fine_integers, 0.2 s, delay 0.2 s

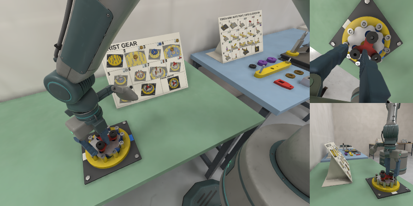R 492 347 80, -1 0 -100, 21 -98 0, 36. Camera 175 368 499, 57 -45 -69, -65 -76 -4
49182,34729,8012,-31213,-3346,126,3567

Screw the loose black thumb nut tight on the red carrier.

49559,34793,8077,-30741,-6315,25,3567
